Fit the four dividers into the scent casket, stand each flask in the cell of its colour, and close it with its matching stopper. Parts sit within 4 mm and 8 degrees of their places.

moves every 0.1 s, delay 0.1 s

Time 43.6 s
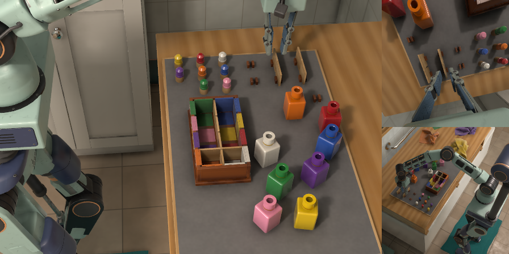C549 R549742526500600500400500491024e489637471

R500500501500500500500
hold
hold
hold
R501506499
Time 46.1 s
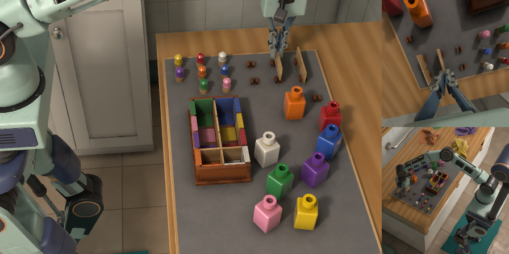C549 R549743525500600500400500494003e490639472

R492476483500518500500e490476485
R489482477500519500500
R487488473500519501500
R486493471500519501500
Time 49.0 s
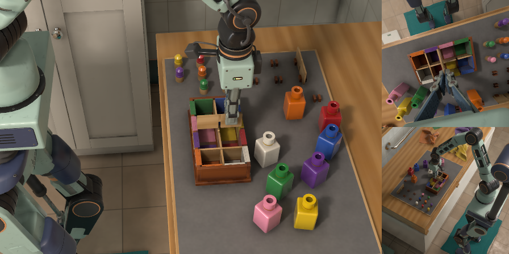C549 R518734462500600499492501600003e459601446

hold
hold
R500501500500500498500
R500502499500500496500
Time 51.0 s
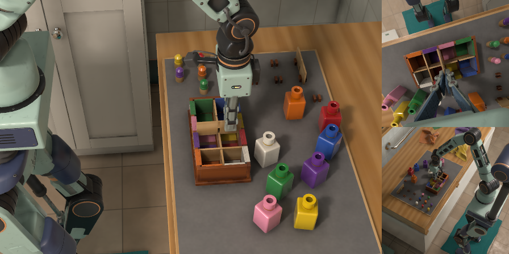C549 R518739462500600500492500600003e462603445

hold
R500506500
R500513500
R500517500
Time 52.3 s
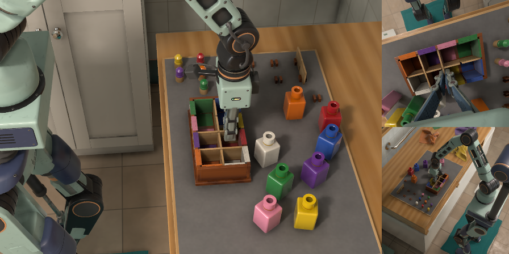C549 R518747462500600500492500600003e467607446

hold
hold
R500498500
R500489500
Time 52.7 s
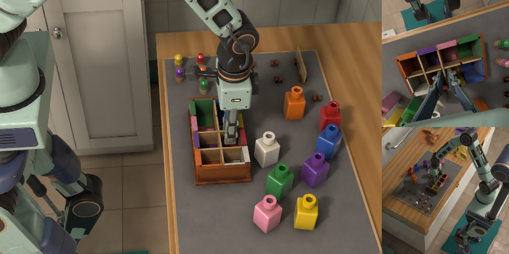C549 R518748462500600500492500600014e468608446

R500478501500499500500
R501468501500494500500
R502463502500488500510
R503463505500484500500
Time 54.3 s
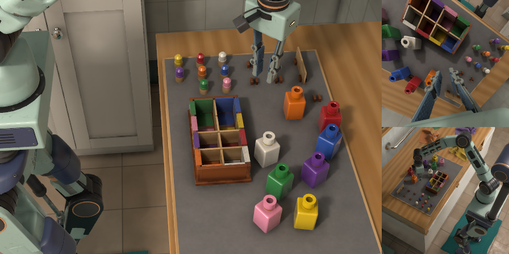C549 R539728491500600500419500559024e474613452

R521512530501481499500
R520511530501482499500
R521511530500482499500
R521512530500482499500
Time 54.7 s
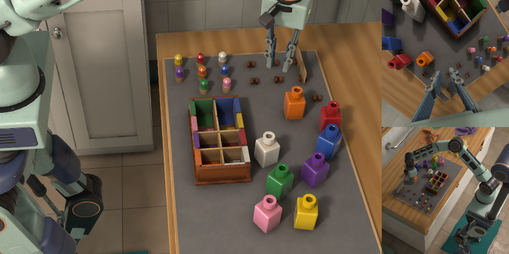C549 R548733504499600500406499534024e484625459

R521512530500482499500
R520511529500482499500
R519510528500483499500
R516509524500486499500
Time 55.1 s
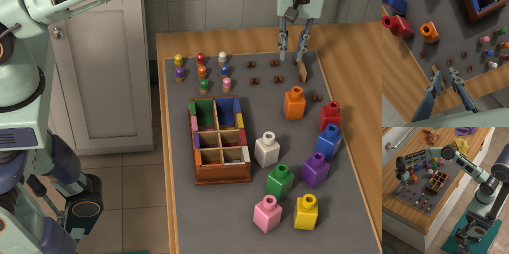C549 R558738517499600500400499507024e490639469

R513508519500489499500
R509505512500492499500
R506503507500495500500
R503501503
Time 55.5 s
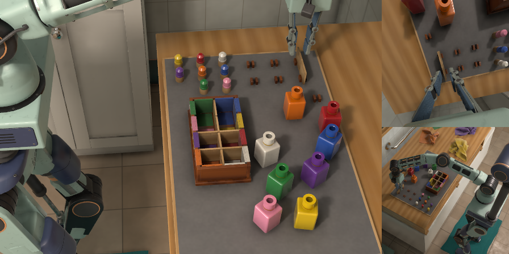C549 R563741526500600500401500489024e492650478

R501500501
hold
hold
hold
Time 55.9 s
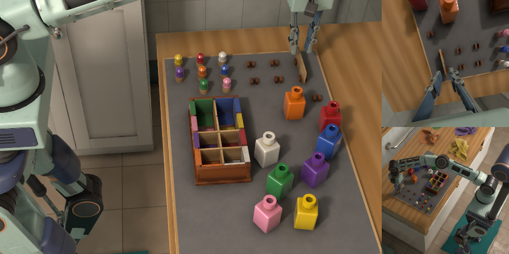C549 R564742526500600500401499487024e493652480

R500507501500501500500
R500513502500502500500
R500517502500503500500
R500516501
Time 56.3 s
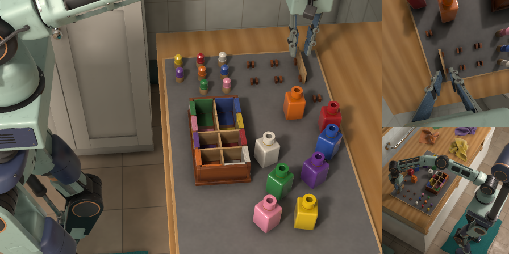C549 R564744527499600499401499489024e493654480

R500511500501501499500
R500507499
R501503499500501500500
hold
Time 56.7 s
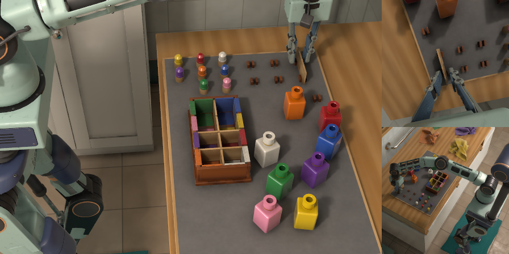C549 R564750527500600500400500491024e493656480

hold
R499499500500500500476
hold
R500500500
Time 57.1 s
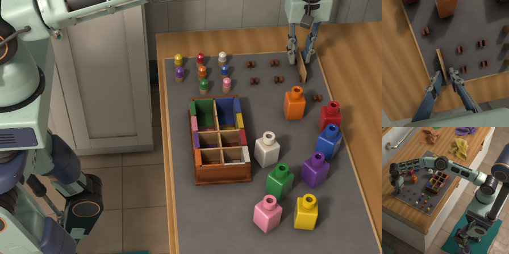C549 R564750527500600500400500492024e493656480

hold
hold
hold
hold
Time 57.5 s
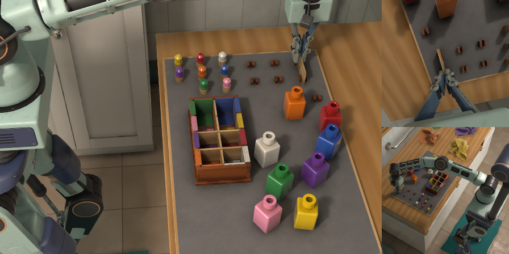C549 R564750527500600500400500492003e493656480

hold
hold
hold
R500489500
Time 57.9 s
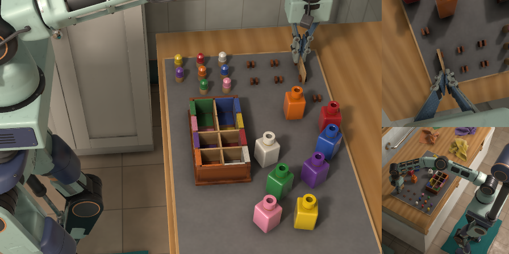C549 R564750527500600500400500492003e493656480

R499477499500501500500
R495472494500508500500
R491475489500515500500e496473483
R486480483500518500500
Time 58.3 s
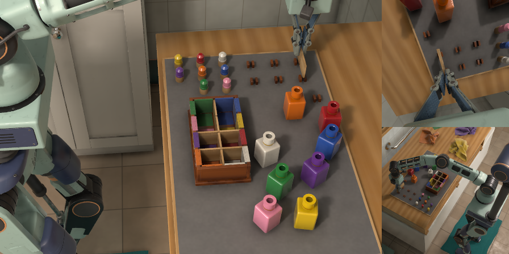C549 R563742526500600500400500497003e492650478

R482486479500519501500
R480491477500519501500
R480494477500519501500
R480496476500519501500
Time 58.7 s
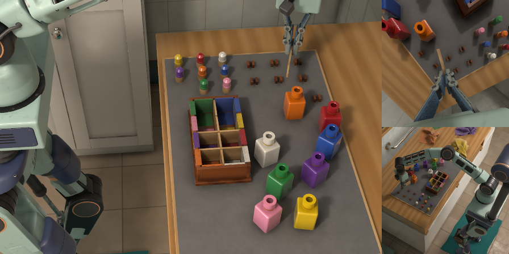C549 R556735517500600500403500525003e489636468

R479496475500519501500
R479496475500519500500
R479496476500519500500
R479496476500519501500
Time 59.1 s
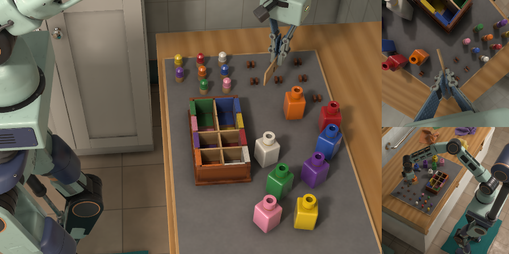C549 R546734507501600500415500552003e483624461

R480496477500519501500
R480496477500518501500
R479496476500518501500
R479496476500519500500e483482489
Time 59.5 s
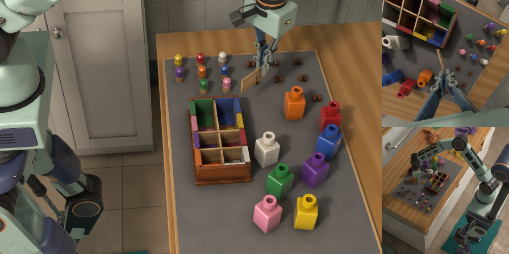C549 R537732496500600500434500575003e475614456

R480496476500519500500
R480496477500518501500
R479496476500519501500
R479497476500519500500
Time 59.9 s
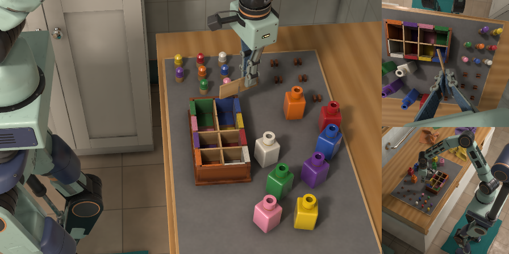C549 R528730486500600500458500591003e467606452

R480500477500518500500
R483504480500516501500
R488508485500513501500
R493510492500508501500
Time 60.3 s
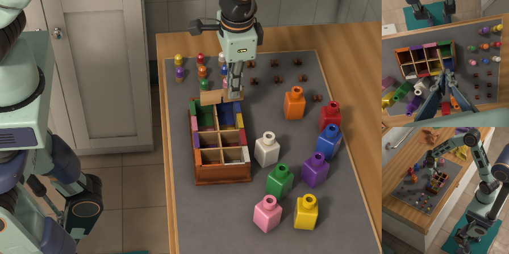C549 R519730476500600500484500599003e460600450

R497510497499504500500
R500506499
R500502500
hold
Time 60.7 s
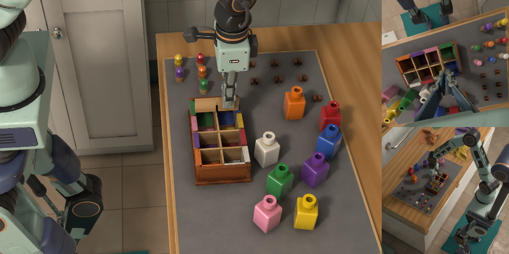C549 R517734474500600500492500600003e461601451

hold
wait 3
R500502500501500498500
R500503499501499496500
R499502499500499495500
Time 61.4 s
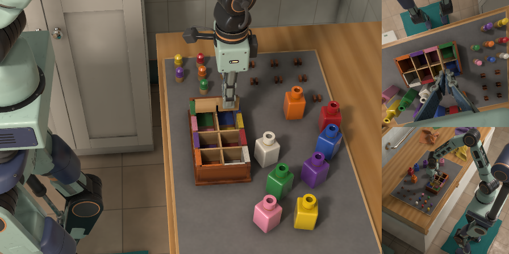C549 R517734474501600500492500600003e460601451

R499501499500500495500
R498502500500500495500
R498502500501500496500
R498503500501500497500
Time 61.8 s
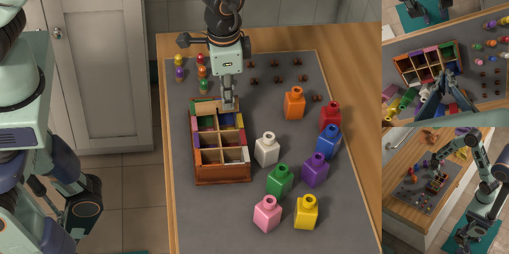C549 R517735473509600501491500600003e458599452

R499503500500500498500
R499502500
R498501500500500501500
R500503500500500504500
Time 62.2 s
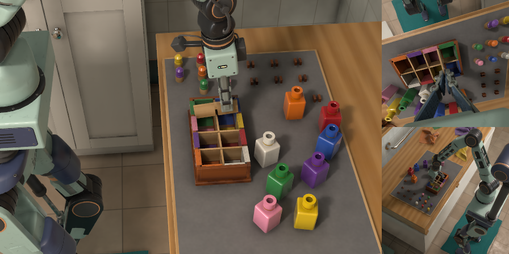C549 R516736473512599501492500600003e457598452

R502505500499500507500
R502505500499500507500
R502504500500500505500
R502504500500500503500
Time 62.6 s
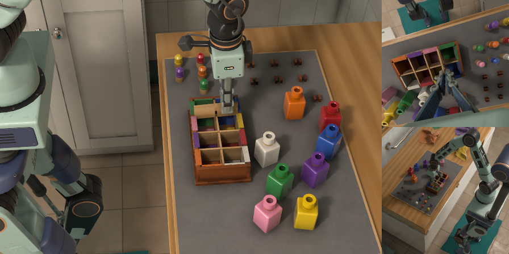C549 R517738473503600500491500600003e461601451

R502504500500500502500
R501502500
hold
hold
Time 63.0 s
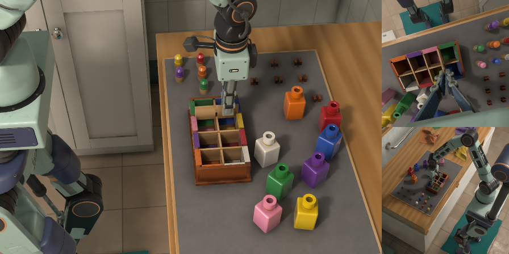C549 R517739473500600500492500600003e464603451

R500507500
R500513500
R500517500
R500516500
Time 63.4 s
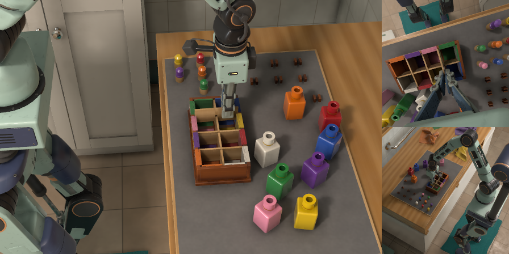C549 R517742473500600500492500600003e465605451

R500512500
R500508500
hold
R500503500
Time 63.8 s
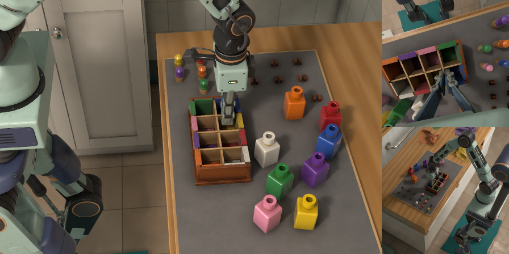C549 R517747473500600500491500600003e469607451

hold
hold
R500503500500500500510
R500503500500500500508
hold
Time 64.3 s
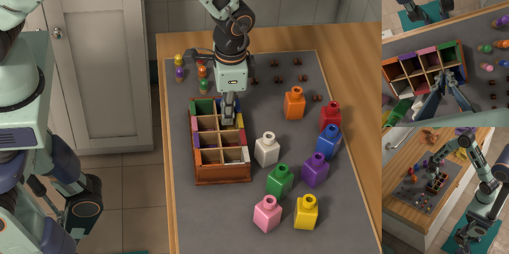C549 R517748473500600500491500600008e469607452

hold
R500494500
R500485500
R501473499500498500500
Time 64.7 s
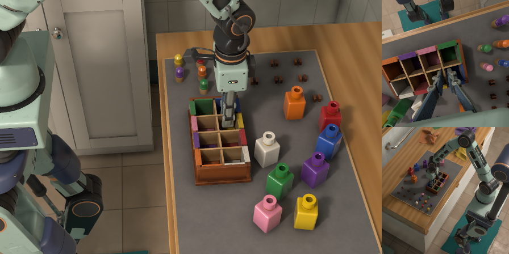C549 R517747473500600500491500600014e468607452

R503461497500494500500
R507457492500491500526e478485488
R513459486500489500500e482490486
R519470480500490501500e493498486
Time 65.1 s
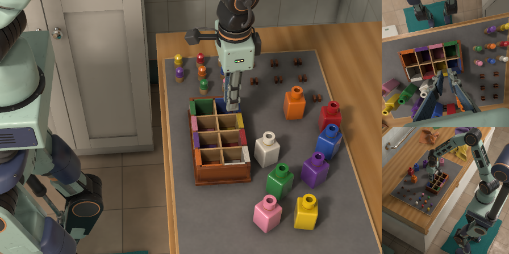C549 R519730471501600500481500598019e460600449

R525482475500490501500e504505485
R529495471500490500500e512512483
R531505468500490500500
R527512472499490500500
